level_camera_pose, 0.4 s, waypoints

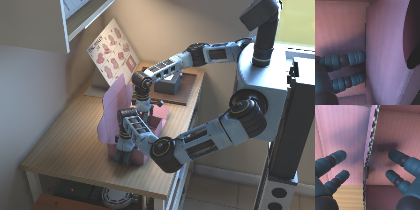R -43 1030 1325, 5 100 -2, -24 -1 -97, 60, tips 19 -38 120, 19 38 121, -19 38 120, -19 -39 120. L -116 1072 1107, -5 99 -12, -32 -13 -94, 7, tips 19 14 108, 19 -9 103, -19 -10 103, -19 14 108. Base. Camera 1062, 1 58 82, 100 -1 0
R489757581505600498476499403060t500500500i500500500m500500500r500500500 L471768527495599488468487406007t500500500i500500500m500500500r500500500 B500500500

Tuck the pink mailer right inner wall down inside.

R490751583502600494473494404060t500500499i500500499m500501500r500499500 L470771525496599488468487406012t500500501i500496506m500496505r500500501
